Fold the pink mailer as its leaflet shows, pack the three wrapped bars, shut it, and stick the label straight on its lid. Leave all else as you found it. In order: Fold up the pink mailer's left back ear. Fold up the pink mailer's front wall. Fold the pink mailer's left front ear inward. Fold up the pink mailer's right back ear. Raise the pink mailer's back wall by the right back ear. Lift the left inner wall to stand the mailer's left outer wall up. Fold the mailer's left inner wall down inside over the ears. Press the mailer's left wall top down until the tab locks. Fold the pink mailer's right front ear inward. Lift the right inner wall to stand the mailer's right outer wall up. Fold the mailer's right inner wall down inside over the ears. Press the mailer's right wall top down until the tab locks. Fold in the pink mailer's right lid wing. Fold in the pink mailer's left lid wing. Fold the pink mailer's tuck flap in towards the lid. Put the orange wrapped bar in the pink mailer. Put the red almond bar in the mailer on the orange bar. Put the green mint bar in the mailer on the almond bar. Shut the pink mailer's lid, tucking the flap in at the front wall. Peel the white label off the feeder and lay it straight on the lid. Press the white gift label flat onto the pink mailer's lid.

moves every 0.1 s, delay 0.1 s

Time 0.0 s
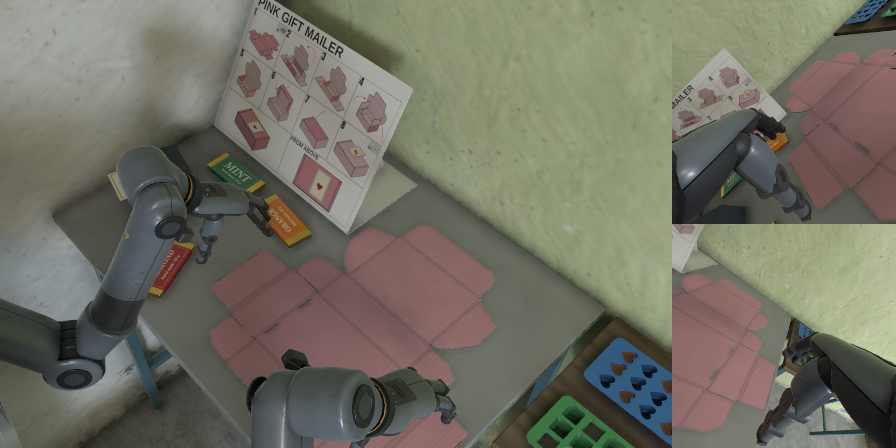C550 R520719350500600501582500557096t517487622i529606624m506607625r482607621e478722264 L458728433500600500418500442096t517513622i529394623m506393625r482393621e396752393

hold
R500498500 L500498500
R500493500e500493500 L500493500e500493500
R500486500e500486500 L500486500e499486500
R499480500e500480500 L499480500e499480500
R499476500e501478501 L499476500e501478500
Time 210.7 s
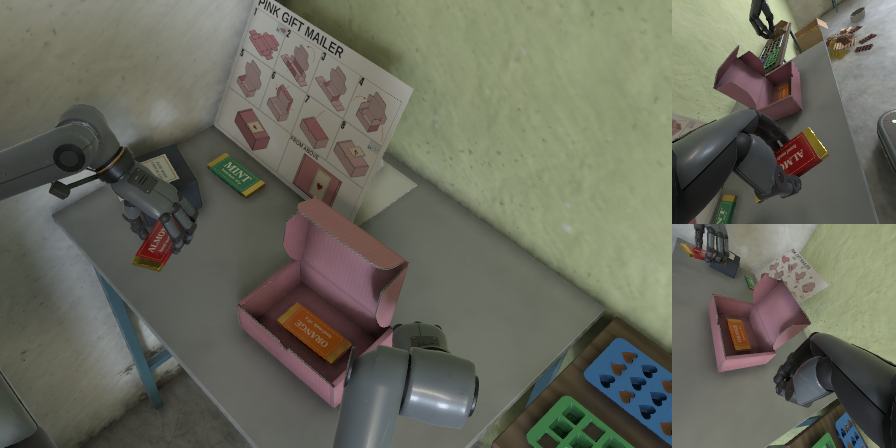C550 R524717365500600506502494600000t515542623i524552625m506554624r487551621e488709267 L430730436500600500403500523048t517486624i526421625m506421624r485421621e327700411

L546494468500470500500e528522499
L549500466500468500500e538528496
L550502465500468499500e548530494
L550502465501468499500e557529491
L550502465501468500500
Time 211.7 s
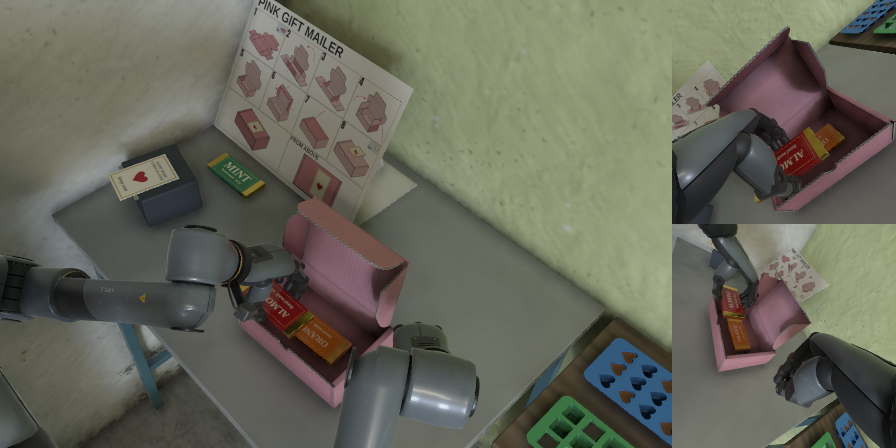C550 R525717364500600506502494600000t515542623i524552625m506554624r487551621e488708267 L483733403502600503431504428048t517486624i526421625m506421624r485421621e383719400

L531550503497499501500e516498496
L517543507496500502500
L507523506
L501509503
hold
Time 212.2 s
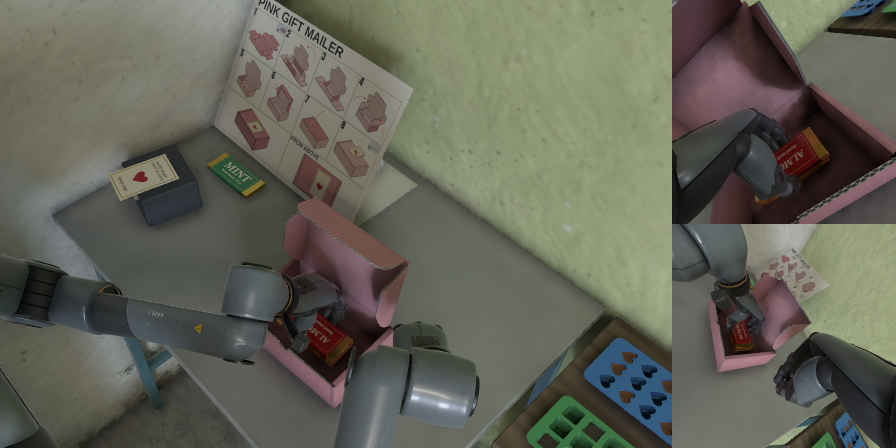C550 R524717365499600506502494600000t515542623i524552625m506554624r487551621e488709267 L493749404500600500432500427048t517486624i526421625m506421624r485421621e388719399

hold
hold
hold
L500502500
L500504500
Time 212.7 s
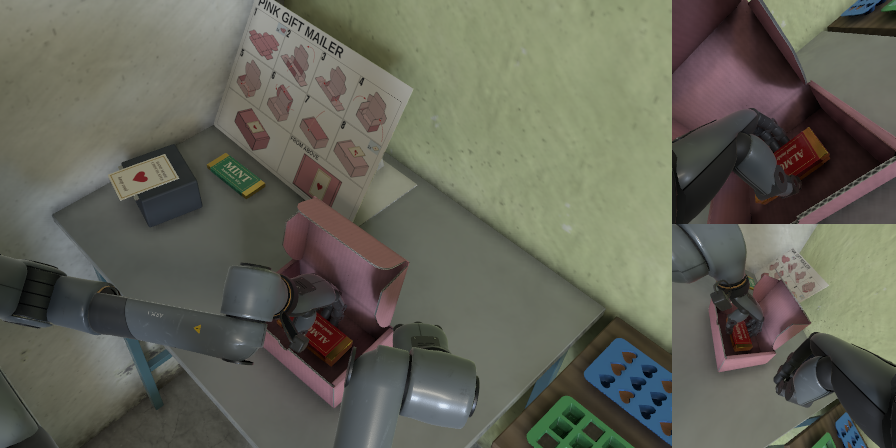C550 R524717365499600506502494600000t515542623i524552625m506554624r487551621e488709267 L493750405500600500432500427048t517486624i526421625m506421624r485421621e387719399

L499505500
L499505500
L500505500
L500499500
hold
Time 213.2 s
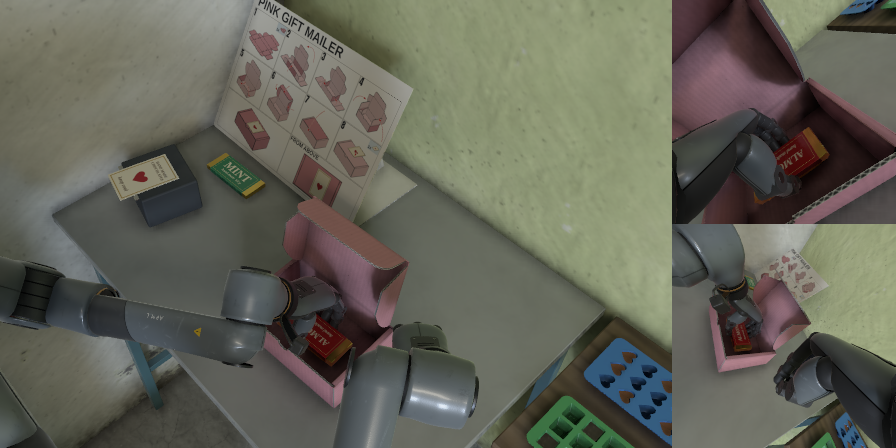C550 R524717365500600507502494600000t515542623i524552625m506554624r487551621e488709267 L492751405500600500432500427048t517486624i526422625m506421624r485421621e387719399

hold
hold
hold
hold
L500500500t501494500i500503500m500501500r500501500
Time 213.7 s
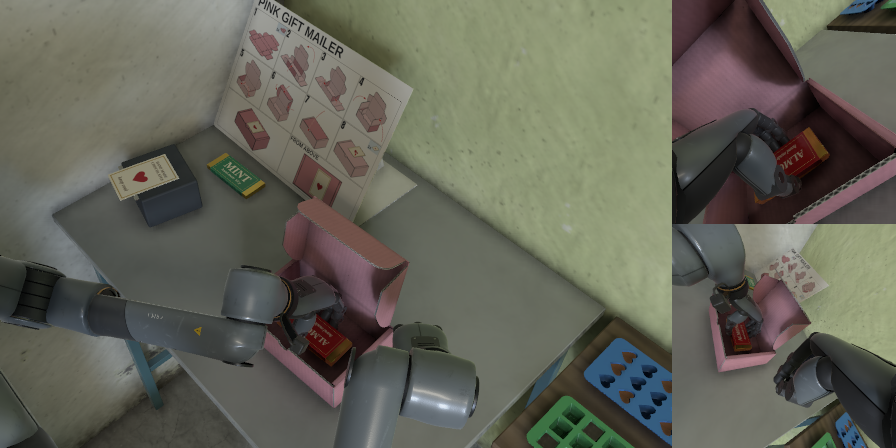C550 R524717365499600506502494600000t515542623i524552625m506554624r487551621e488709267 L493751405500600500432500427048t516486624i526422625m506421624r485421621e387719399

Lt500499500i500501500m500501500r500501500
Lt500501500i500499500m500499500r500499500
Lt500501500i500498500m500498500r500498500
Lt500502500i500498500m500497500r500497500
Lt500503500i500497500m500497500r500496500
Lt500504500i500497500r500496500
Lt500503500i500497500m500498500
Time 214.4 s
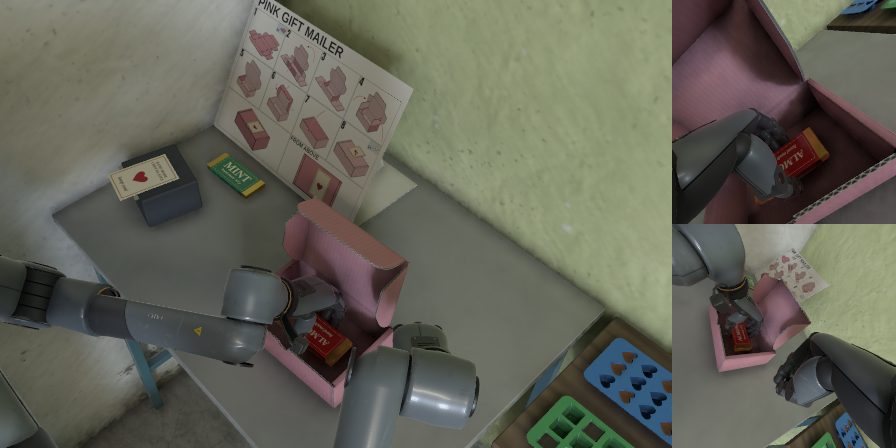C550 R524717365499600506502494600000t515542623i524552625m506554624r487551621e488709267 L493751405500600500432500427055t516490624i527418625m506418624r484417621e387719399

Lt500501500
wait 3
L498488497
L494474495
L485460494503501498500
L474454497505500496500
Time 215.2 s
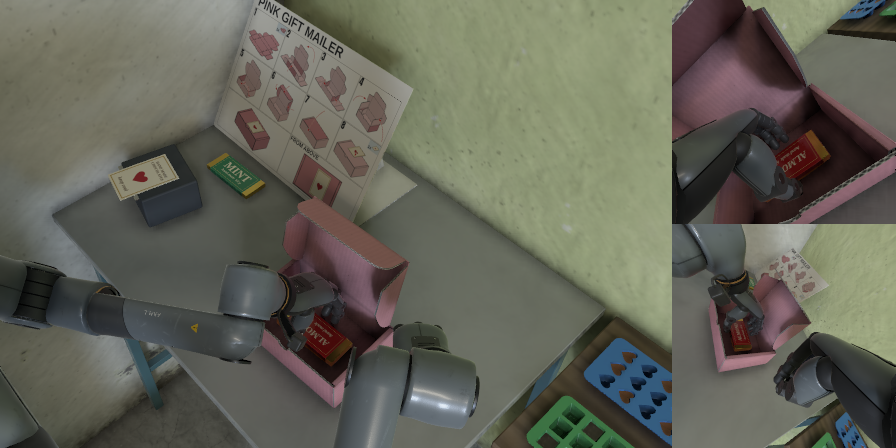C550 R524717365499600506502494600000t515542623i524552625m506554624r487551621e488709267 L491744403501600500432501427058t516491624i527416625m506416624r484416621e386719399

L461462507501500499500
L452475519496500504500e470501511
L452488532
L454496540
L455499544
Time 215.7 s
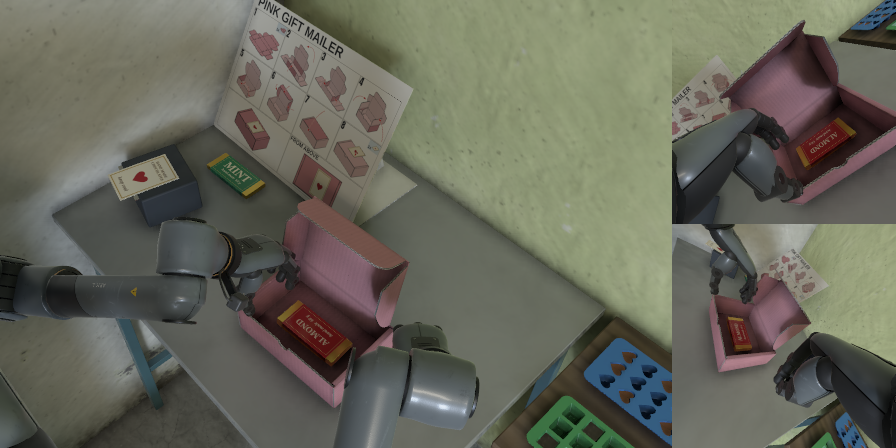C550 R524717365499600507502494600000t515542623i524552625m506554624r487551621e488709267 L469729412501600500431501427058t516491624i527416625m506416624r484416621e368720403

L456499544500500501500
L456499543
L456499543
L456499544
L458499545
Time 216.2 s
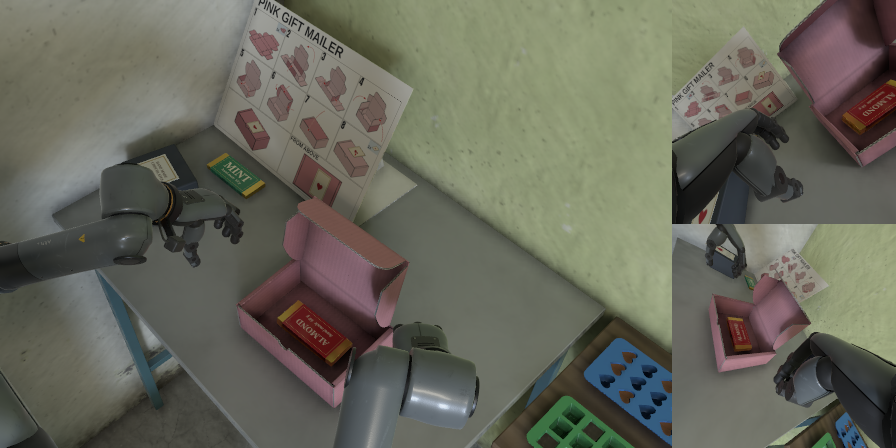C550 R524717365499600507502493600000t515542623i524552625m506554624r487551621e488709267 L445728435500600500431500427058t516491624i527416625m506416624r484416621e344716404

L464499547e472486502
L473498551e484486508
L493498555500500500500e504489519
L513497556
L525496556500501500500
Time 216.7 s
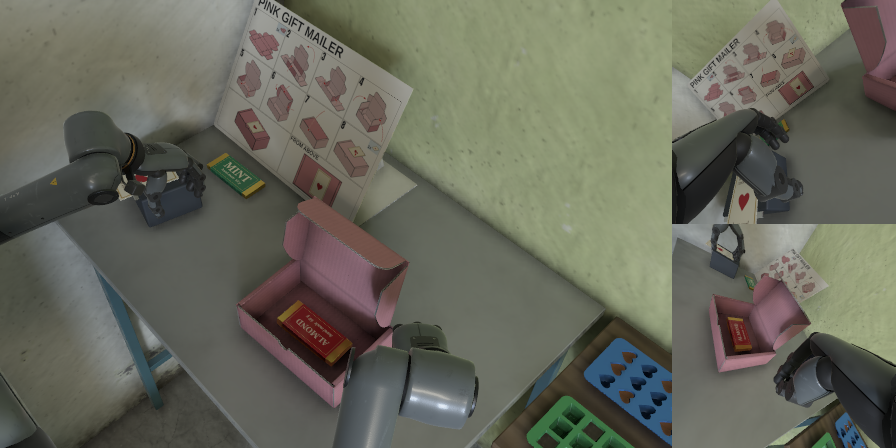C550 R524717365500600507502493600000t515542623i524552625m506554624r487551621e488709267 L432728459500600500431500428058t516491624i527416625m506416624r484416621e338710407

L529496555
L529496554501501500500
L529498553501501500500
L526509546
L522519537
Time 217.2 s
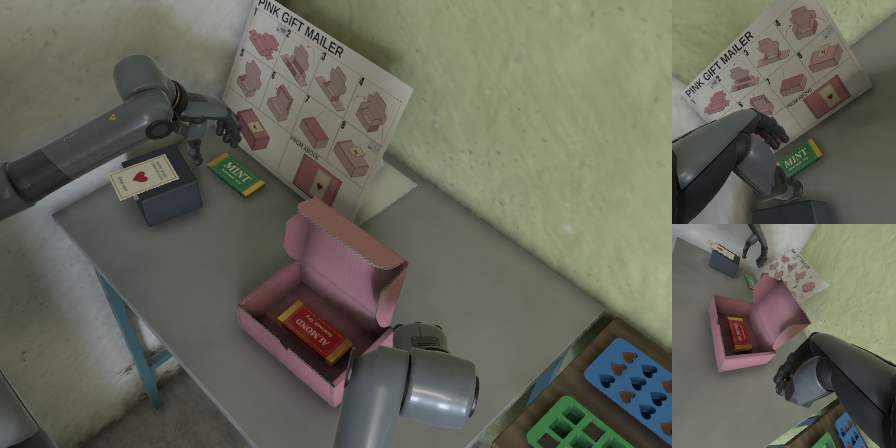C550 R524717365500600506502494600000t515542623i524552625m506554624r487551621e488709267 L447726492500600499430499429058t516491624i527416625m506416624r484416621e361702425

L513518521
L505510506
L501504499
hold
L500501499
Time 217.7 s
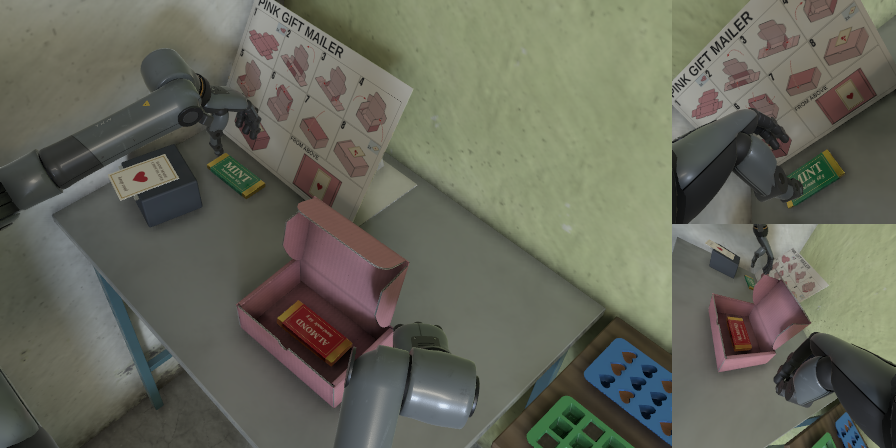C550 R524717365500600506502494600000t515542623i524552625m506554624r487551621e488709267 L451732499500600500430499429058t516491624i527416625m506416624r484416621e366701426

hold
L500503500t500503500i500497500m500496501r500497500
L500512500t500504500i500496500m500495501r500496500
L501525500m500496500
L501536500
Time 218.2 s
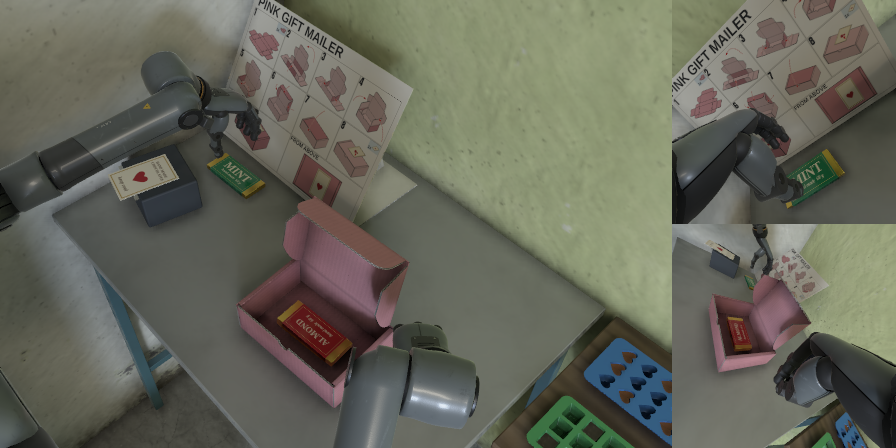C550 R524717365499600506502494600000t515542623i524552625m506554624r487551621e488709267 L451735499500600500430500429063t516493624i527414625m506413625r484414621e366701426

L501541500i500499500
L500534500
L500522499
L500511499
hold
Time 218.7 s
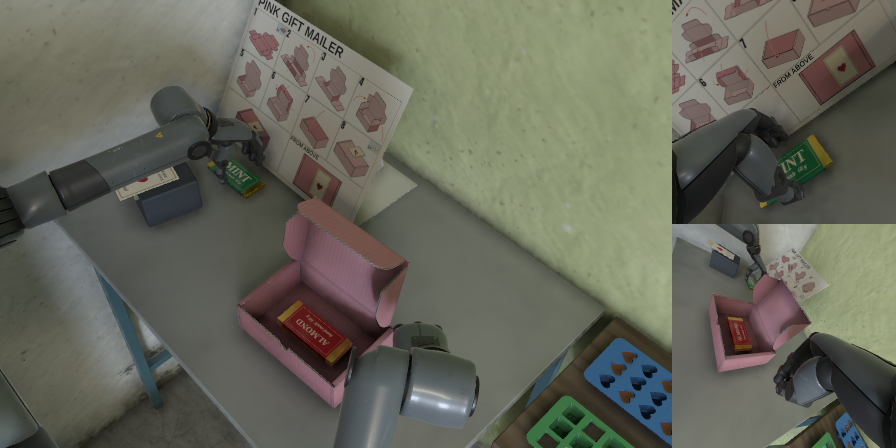C550 R524717365499600506502494600000t515542623i524552625m506554624r487551621e488709267 L452752499500600500430499429066t516495624i527412625m506412624r484412621e368705423

hold
hold
L499501500
L500503500
L500505500
L500505500
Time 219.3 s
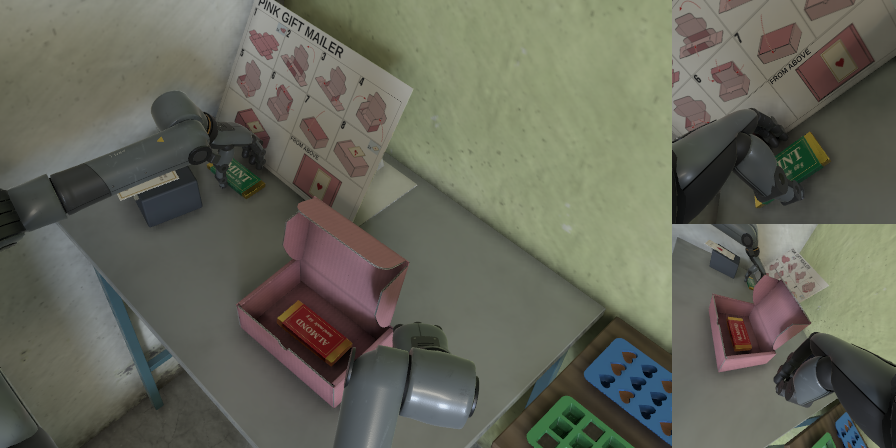C550 R524717365500600506502494600000t515542623i524552625m506554624r487551621e488709267 L452754499500600500430500429066t516495624i527412625m506412624r484412621e368706422

L500505500
L500507500
L500500500
Lt501500500m500499501
hold
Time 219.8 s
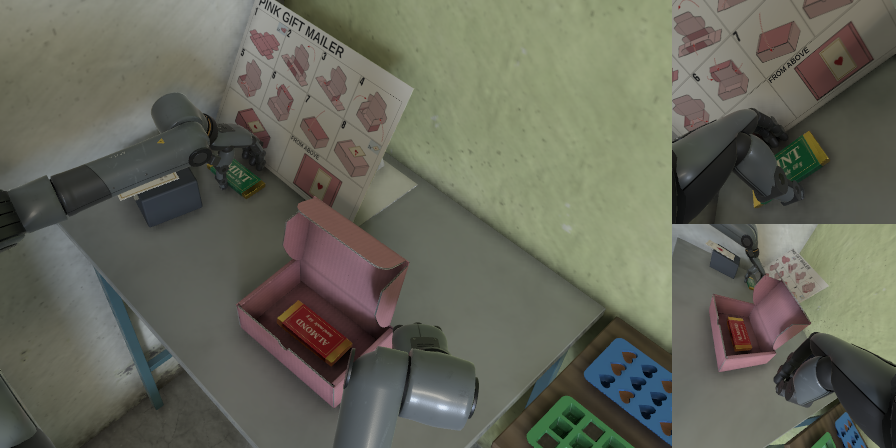C550 R524717365500600507502493600000t515542623i524552625m506554624r487551621e488709267 L452754499500600500430500429066t516495624i527412625m506412624r484412621e368706422

hold
hold
Lm500499500
Lt500496500i500504500m500504500r500504500
Lt500491500i499510500m500510500r501510500
Lt500489500i499512500m500512500r501512500
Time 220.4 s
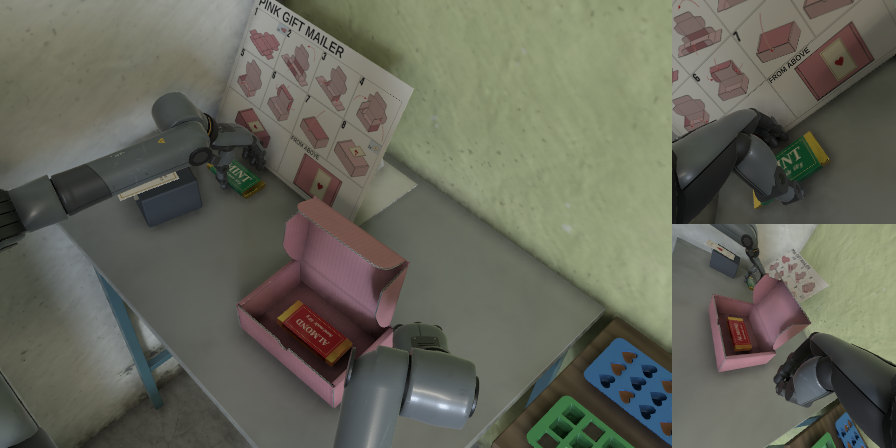C550 R524717365499600506502494600000t515542623i524552625m506554624r487551621e488709267 L452754499500600500430500429060t517492624i527416625m506415625r484416621e368706422

Lt500489500i499506500m500511500r500505500
Lt500497500i500505500m500505500r500505500
Lt500499500i500502500m500499500r500504500
Lt500495499i500504499m500500499
Lt500489499i500505499m500502499r500501500
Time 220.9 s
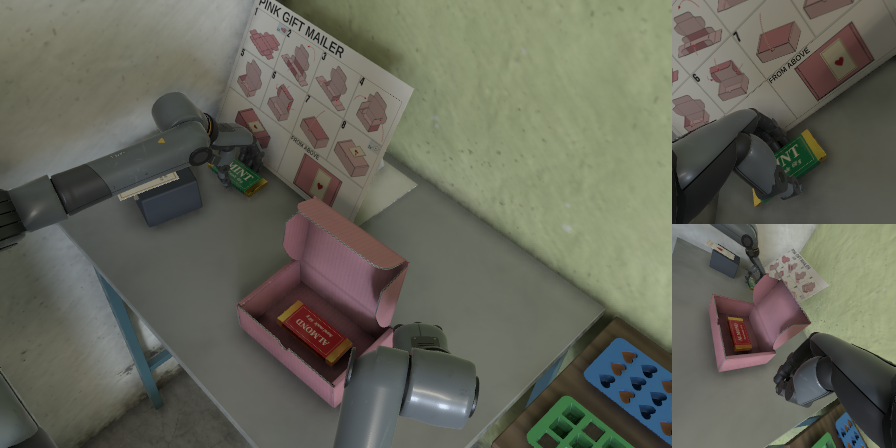C550 R524717365499600506502494600000t515542623i524552625m506554624r487551621e488709267 L452754499500600500430500429050t517488624i526422625m506422625r485424621e368706422

Lr500501499
Lt500488499i499507500m500504500
hold
Lt501489499r500501500
hold
L499496500
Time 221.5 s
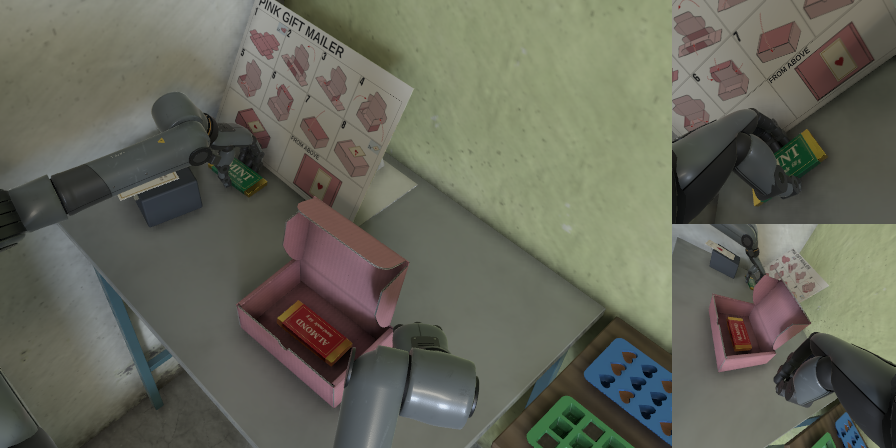C550 R524717365500600506502494600000t515542623i524552625m506554624r487551621e488709267 L452754499500600500430500429048t517487624i526423625m506423625r485423621e368706422

L499484500
L500468500
L501451500
L497445494
L489452479
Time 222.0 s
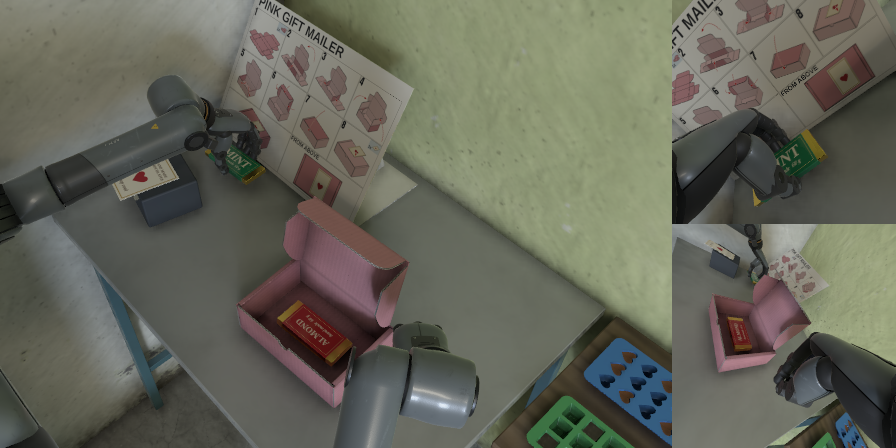C550 R524717365499600506502494600000t515542623i524552625m506554624r487551621e488709267 L452742499500600500430500429048t517487624i526423625m506423625r485423621e367703424

L481469463
L475486452500499500500
L472497447
L471501445499499500500
L473502444499499501500
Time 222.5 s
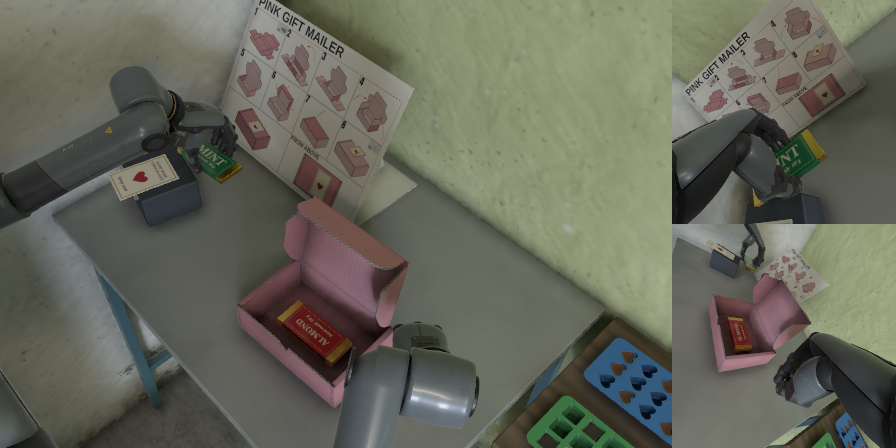C550 R524717365499600506502494600000t515542623i524552625m506554624r487551621e488709267 L440728477500600501430501428048t517487624i526423625m506423625r485423621e347709415

L476502443499499501500
L485502442499499500500
L504502443499499500500
L523502446
L537502451
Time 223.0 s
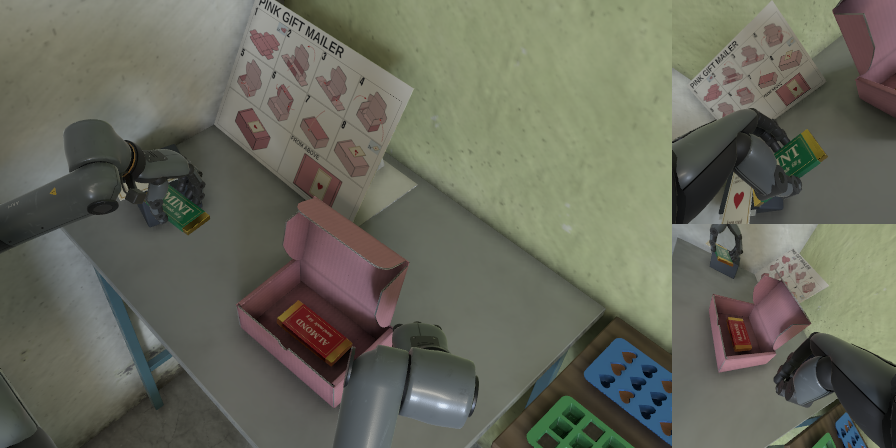C550 R524717365500600506502494600000t515542623i524552625m506554624r487551621e488709267 L433728450501600501432501427048t517487624i526423625m506423625r485423621e337713403

L543502455
L545501456
L544500456
L543500456e545506501
L544501456
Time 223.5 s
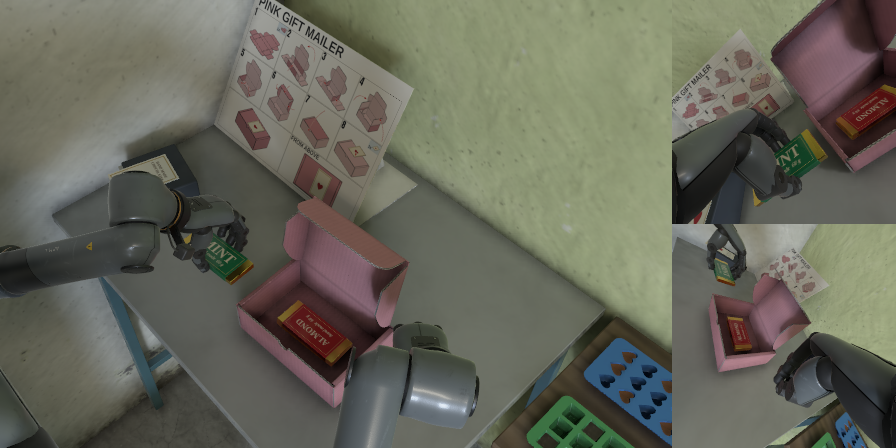C550 R524717365500600506502494600000t515542623i524552625m506554624r487551621e488709267 L458729423500600500432500427048t517487624i526423625m506423625r485423621e362719404

L544501457
L545504460501501499500
L548512469504501496500
L547524482504500496500
L539538497499500500500
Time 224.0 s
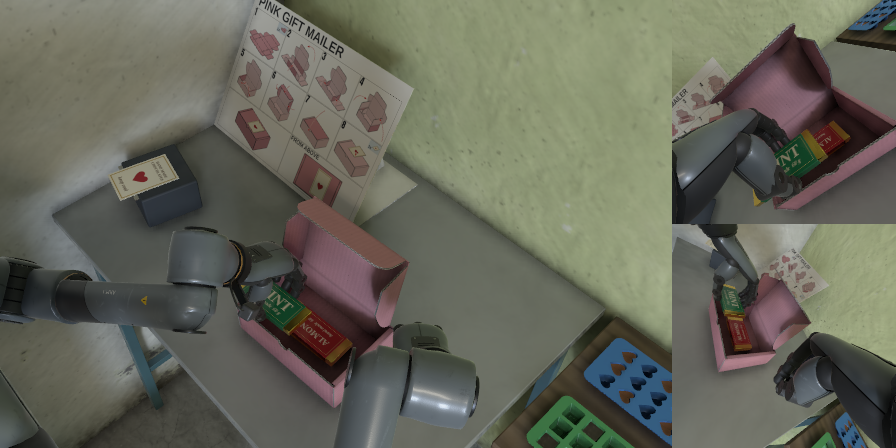C550 R524717365500600506502494600000t515542623i524552625m506554624r487551621e488709267 L483733403502600504432504427048t517487624i526423625m506423625r485423621e384720400

L527541506495500503500e516496498
L514528507
L504512504
hold
hold
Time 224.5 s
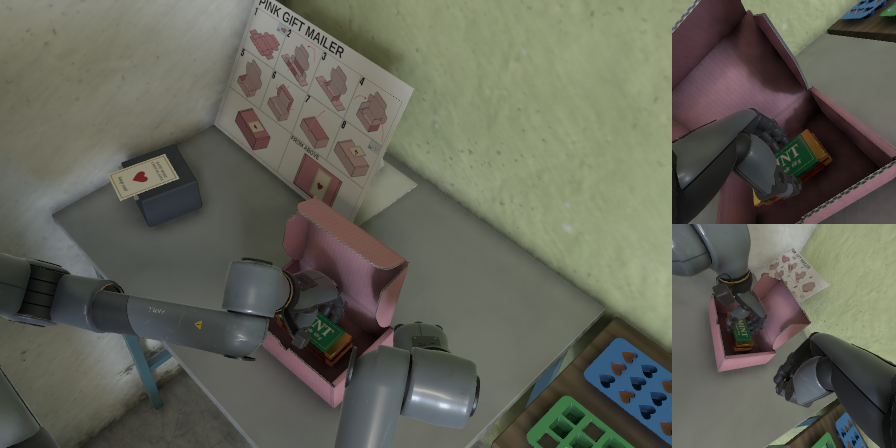C550 R524717365499600506502494600000t515542623i524552625m506554624r487551621e488709267 L493747404500600500432500427048t517487624i526423625m506423625r485423621e388719399

hold
hold
L500501501
L500502501
L499504500t502489499i500507499m500504499
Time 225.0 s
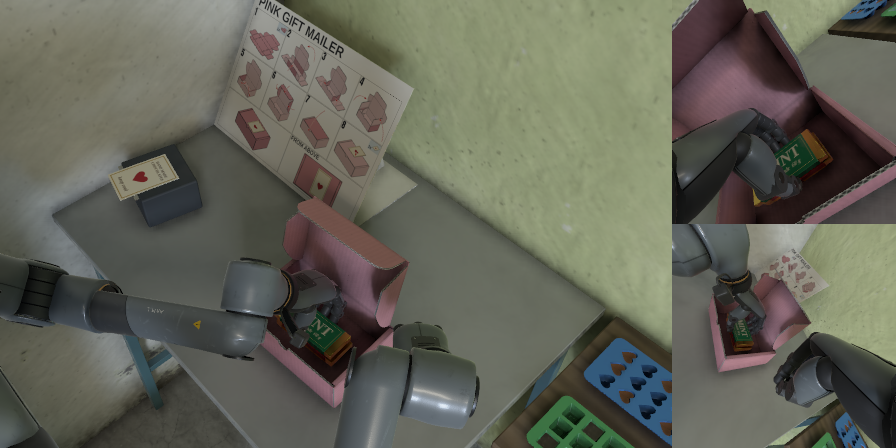C550 R524717365499600506502494600000t515542623i524552625m506554624r487551621e488709267 L493747405500600500432500427048t517487624i526423625m506423625r485423621e388719399

L499505500
L500505500
L500505500
L500499500
hold
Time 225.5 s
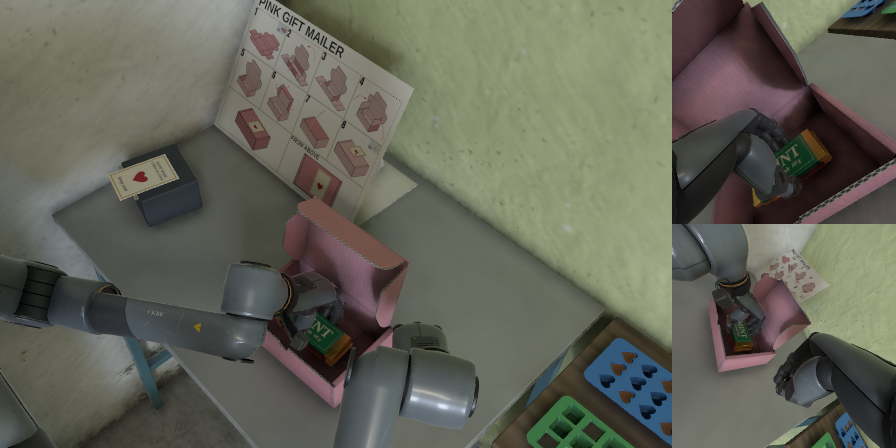C550 R524717365500600507502494600000t515542623i524552625m506554624r487551621e488709267 L493748405500600500432500427047t517487624i526423625m506423624r485423621e388719399

hold
hold
hold
hold
L500500500t500494500i500503500m500502500
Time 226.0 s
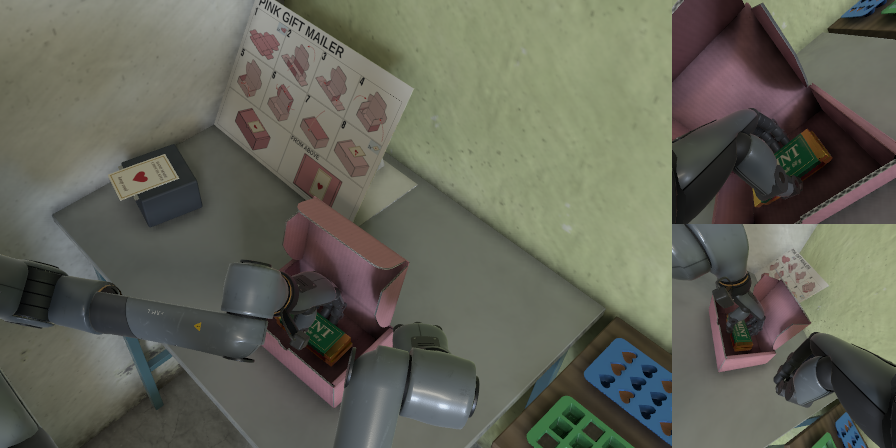C550 R524717365499600506502494600000t515542623i524552625m506554624r487551621e488709267 L493748405500600500432500427049t517488624i526422625m506423625r485424621e388719399

Lt500499500i500501500m500501500
Lt500501500i500499500m500499500r500499500
Lt500501500i500498500m500498500r500498500
Lt500502500i500498500m500497500r500497500
Lt500503500i500497500m500497500r500496500
Lt500504500i501495500m500495500r499494500
Lt500501500
Ri500498499
hold
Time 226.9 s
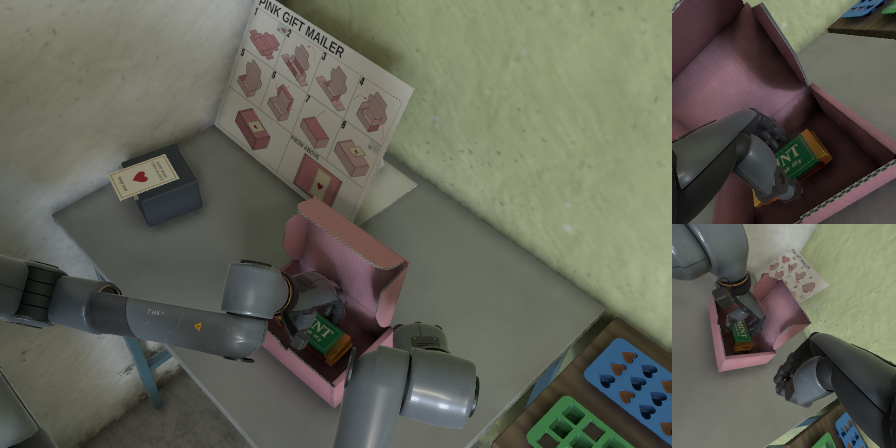C550 R524717365499600506502494600000t515542623i524552625m506554624r487551621e488709267 L493748405500600500432500427059t517492624i527416625m506417625r484416621e388719399

hold
hold
R495491506500506500500t501500500i500501500m500501500r500502501 L497490497
R489481513499513500500t501490501i501510501m500510501r499511501 L494479495
R482469520498520500500t501480501i502517502m500515501r499517501 L486469494503500497500
R477461526497526500500t501476500i502519500m500519500r498519500 L478464496505500495500t499499500
